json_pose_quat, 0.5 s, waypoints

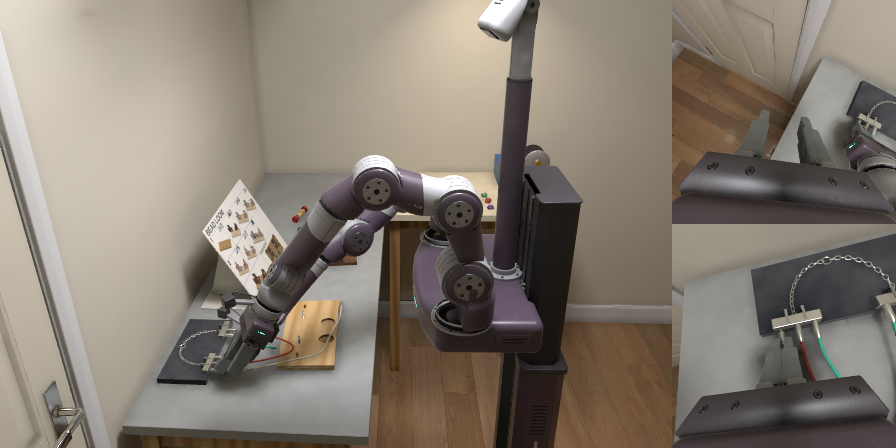R 641 60 36, 64 -7 -76, -9 -100 1, 3. L 544 261 207, 52 21 -82, 30 -95 -6, 41. Base. Camera 226 1294 1021, 8 -90 -43, -100 -7 -4
{"right": {"position": [0.641, 0.060, 0.036], "rotation": [0.021, 0.938, -0.039, 0.345], "gripper": 0.003}, "left": {"position": [0.544, 0.261, 0.207], "rotation": [0.072, -0.945, -0.134, -0.288], "gripper": 0.041}, "base": [0.000, 0.000, 0.000]}

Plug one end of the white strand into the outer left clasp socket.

{"right": {"position": [0.661, 0.061, 0.040], "rotation": [0.019, 0.909, -0.040, 0.414], "gripper": 0.000}, "left": {"position": [0.543, 0.260, 0.208], "rotation": [0.072, -0.945, -0.135, -0.288]}}
